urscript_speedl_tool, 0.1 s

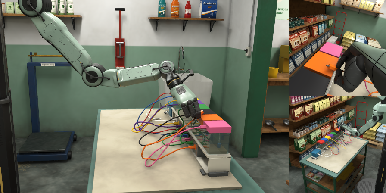R 235 389 1187, 41 91 -1, 12 -7 -99, 0, tips 18 46 129, 25 63 132, 9 53 78, -14 51 69. Base. Camera 595, 0 24 97, 100 -2 0

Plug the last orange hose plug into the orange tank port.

speedl(in_tool([-0.056, 0.018, -0.006, 0.00, 0.00, 0.00]), a=5)
rq_move(255)
set_thumb([0.000, -0.021, 0.010])
set_index([0.000, 0.019, 0.010])
set_middle([0.000, -0.007, 0.021])
set_ring([0.000, -0.001, 0.013])
set_base([0.000, 0.000, 0.00])
